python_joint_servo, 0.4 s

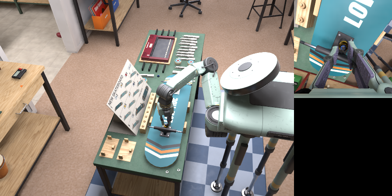R joints 80 112 -59 133 -52 95 127, 509 -16 141, 0 0 -100, -91 -41 0, 23. Torso joints 600. Base. Camera 310 915 1346, 21 -66 -72, -97 -24 -7
arm.servo_j([1.392, 1.961, -1.026, 2.320, -0.915, 1.662, 2.212])
arm.gripper.move(0.023)
torso.move(0.600)
base.move(0.000, 0.000, 0.000)

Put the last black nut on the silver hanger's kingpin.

arm.servo_j([1.316, 1.858, -0.973, 2.306, -0.944, 1.782, 1.731])
arm.gripper.move(0.026)
